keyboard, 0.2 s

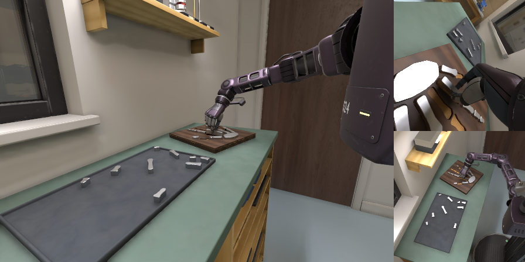R 69 212 789, -14 98 14, -62 2 -78, 3, tips 13 26 105, 14 48 106, 6 36 57, -8 35 51, -18 34 46. Base. Camera 260, -1 26 97, 100 2 0

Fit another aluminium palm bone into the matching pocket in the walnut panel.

> f6 s1 x3
